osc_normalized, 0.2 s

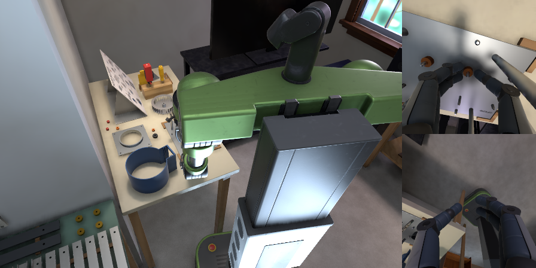R 481 -179 941, 0 0 -100, -56 -83 0, 24, tips 0 -21 146, 12 20 147, -12 20 147. L 610 253 822, -2 -1 -100, 90 44 -3, 19, tips 0 18 144, 12 -18 146, -12 -18 147. Base. Camera -462 300 1867, 70 -11 -71, -14 -99 1

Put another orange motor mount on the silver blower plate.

[0.000, 0.000, 0.000, 0.000, 0.000, 0.000, 0.62, 0.000, 0.000, 0.000, 0.000, 0.000, 0.000, 0.000, 0.000, 0.000, 0.000, 0.000, 0.000, 0.000, 0.000, 0.000, 0.54, 0.000, 0.013, 0.000, 0.000, 0.010, 0.000, 0.000, 0.000, 0.000, 0.000, 0.000, 0.000]
